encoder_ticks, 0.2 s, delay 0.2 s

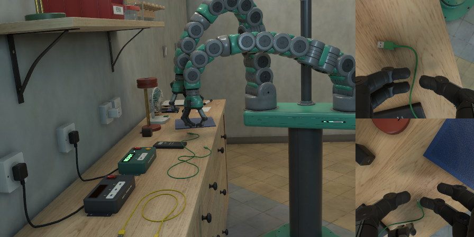R joints 47 4 -5 32 12 12 154, 352 -537 907, 6 -11 -99, -88 47 -11, 27, tips 0 -15 138, 12 42 139, -12 15 139. L joints -46 22 -9 7 7 28 -39, 437 -425 852, 0 0 -100, 19 98 0, 12, tips 0 15 129, 12 -14 131, -12 -14 131. Camera 1986 240 1279, -88 -42 -22, -42 91 -8
2585,2088,1995,2408,2182,2186,3805,27,0,-15,138,12,42,139,-12,15,139,1525,2295,1948,2128,2131,2371,1600,12,0,15,129,12,-14,131,-12,-14,131

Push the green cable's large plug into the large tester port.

2584,2088,1995,2407,2182,2186,3805,44,0,-21,144,12,61,143,-12,24,146,1525,2295,1948,2128,2131,2372,1600,13,0,15,129,12,-14,131,-12,-14,131
